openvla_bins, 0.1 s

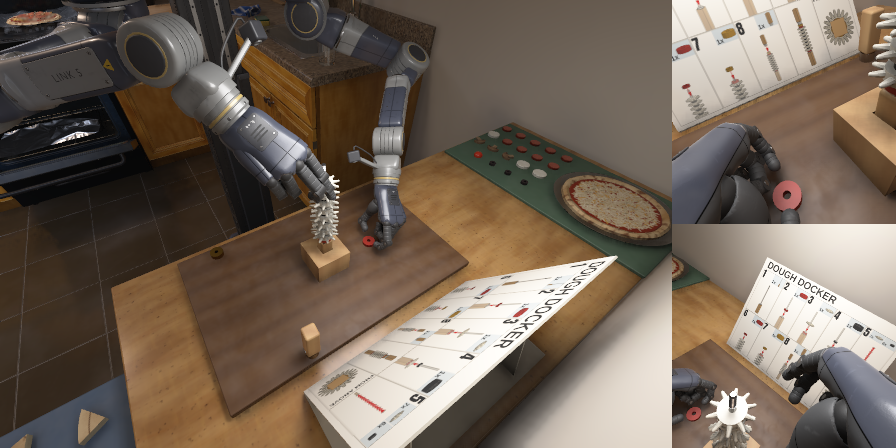R -53 -66 476, 22 43 88, 78 47 -42, 78, tips 15 -6 125, 20 99 126, 4 75 122, -9 40 66, -21 39 60. L 80 38 734, -38 75 54, -43 -66 62, 25, tips 17 -20 106, 16 -75 108, 6 -44 75, -10 -40 66, -21 -39 60. Base. Camera 584, 2 -69 -72

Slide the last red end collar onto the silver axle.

128 128 128 128 128 128 255 128 128 128 128 129 128 128 130 128 128 128 128 128 128 128 128 128 128 128 128 128 66 128 128 128 128 128 128 128 128 128 128 128 128 128 128 128 128 128 128
